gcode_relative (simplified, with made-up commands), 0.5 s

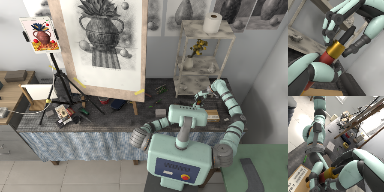R 583 -107 201, -3 4 -100, -10 99 4, 28, tips 12 19 104, 20 60 105, 5 59 106. L 589 -156 142, 24 -97 -9, -97 -25 4, 0, tips 29 -55 86, 17 -33 55, 5 -33 54. Base. Camera -495 66 1382, 64 16 -75, 25 -97 0

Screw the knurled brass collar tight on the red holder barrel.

T1 G91 G1 X0.5 Y1.9 Z0.0 A-0.3 B-1.3 C30.6 S28.0
T2 G91 G1 X0.1 Y1.1 Z0.1
